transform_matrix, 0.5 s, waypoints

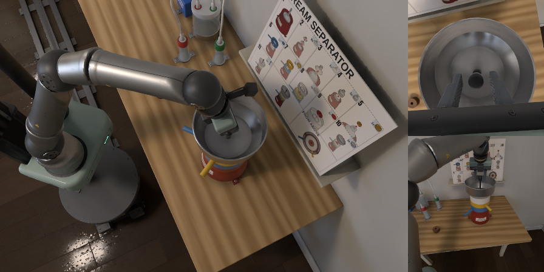R 603 166 1138, 27 20 -94, 60 -80 1, 42. Base. Camera 647 -172 1934, -11 33 -94, 95 31 -1
matrix: 0.755 0.597 0.272 0.603 0.564 -0.802 0.195 0.166 0.335 0.006 -0.942 1.138; gripper: 0.042
base: 0.000 0.000 0.000

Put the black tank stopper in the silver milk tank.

matrix: 0.740 0.597 0.311 0.546 0.555 -0.803 0.219 0.149 0.380 0.010 -0.925 1.190
